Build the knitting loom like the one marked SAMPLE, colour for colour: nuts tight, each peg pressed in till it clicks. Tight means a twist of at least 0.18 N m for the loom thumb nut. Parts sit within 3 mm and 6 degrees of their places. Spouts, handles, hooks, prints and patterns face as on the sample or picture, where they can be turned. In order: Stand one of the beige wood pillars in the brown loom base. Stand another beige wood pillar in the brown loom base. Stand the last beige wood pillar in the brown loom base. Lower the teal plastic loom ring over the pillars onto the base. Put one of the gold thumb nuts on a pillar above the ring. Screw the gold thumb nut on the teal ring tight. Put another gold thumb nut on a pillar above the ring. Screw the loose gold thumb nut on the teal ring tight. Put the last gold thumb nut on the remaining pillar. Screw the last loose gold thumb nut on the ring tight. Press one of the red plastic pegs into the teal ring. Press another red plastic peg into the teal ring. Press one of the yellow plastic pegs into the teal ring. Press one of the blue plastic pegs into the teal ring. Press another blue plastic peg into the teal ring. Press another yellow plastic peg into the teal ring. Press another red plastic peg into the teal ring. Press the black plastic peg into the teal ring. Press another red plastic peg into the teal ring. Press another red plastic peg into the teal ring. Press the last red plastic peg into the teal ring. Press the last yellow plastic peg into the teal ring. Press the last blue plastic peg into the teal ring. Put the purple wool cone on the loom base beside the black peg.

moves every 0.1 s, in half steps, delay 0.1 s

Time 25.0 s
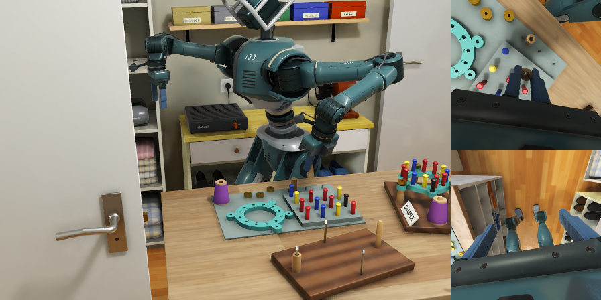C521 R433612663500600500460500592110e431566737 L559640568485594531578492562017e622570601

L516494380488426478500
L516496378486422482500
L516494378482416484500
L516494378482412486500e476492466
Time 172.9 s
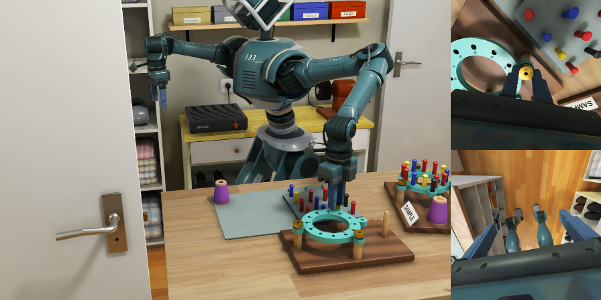C521 R433612663500600500460500592110e431566738 L569648522502600500575498566023e605560579

L498502502502618500500
L498502502500618500500
L498502502500608500500
L498502502502566500500
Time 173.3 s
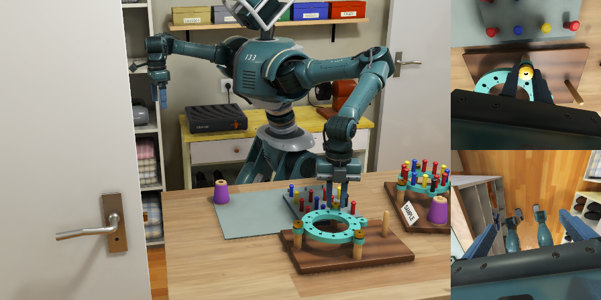C521 R433612663500600500460500592110e431566738 L568648522502600500599498486023e606562579

hold
hold
L498502502500500500510
L498502502500500500509
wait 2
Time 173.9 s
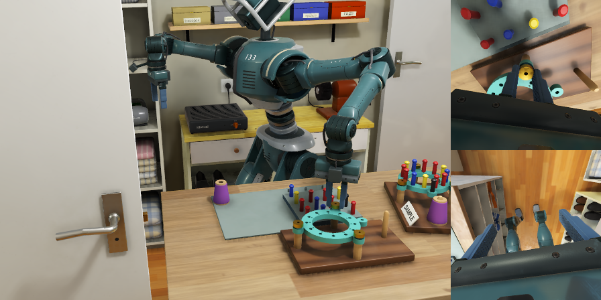C521 R433612663500600500460500592110e431566738 L568648522502600500591498458023e606563580

hold
hold
hold
L500500500500470500500e502504500
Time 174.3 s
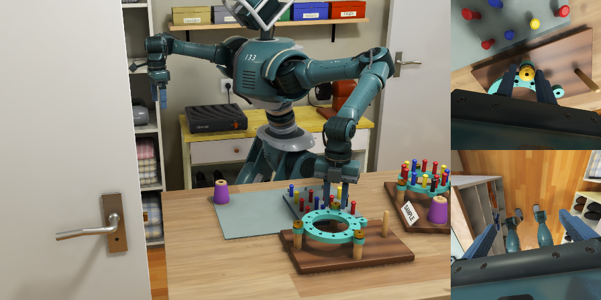C521 R433612663500600500460500592110e431566738 L568648522502600500591498458032e606563579

L500500500500424500500
L500500500500392500500
L502500500500384500500
L502498498500382500500e496492500
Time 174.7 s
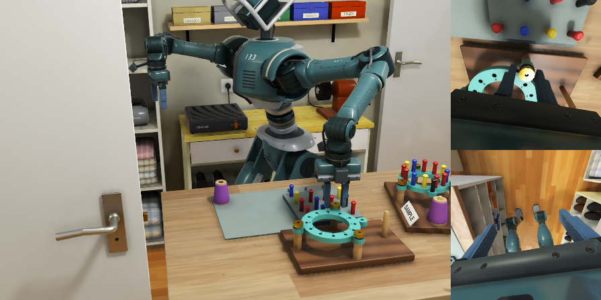C521 R433612663500600500460500592110e431566738 L568648522502600500599498513032e606562579

L500498500500382500500
L500500500500382500500
L500500500500382500500
L500500500500382500500e496490500
